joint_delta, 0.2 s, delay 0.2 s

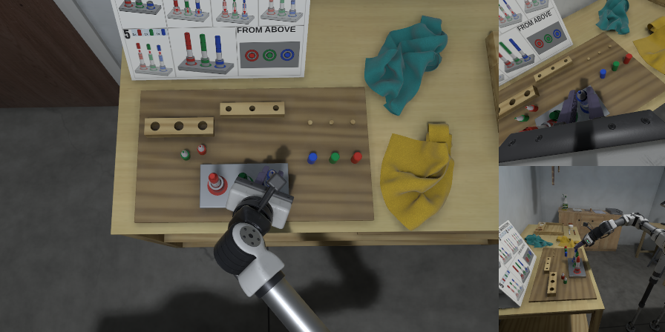R joints 86 99 -87 125 -124 68 71, 752 -215 138, 66 -28 -69, -38 -92 1, 19. Torso joints 543. Base. Camera 573 -183 1001, 23 1 -97, -3 -100 -2

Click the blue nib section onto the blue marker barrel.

R494491485494494498499481 B500500500
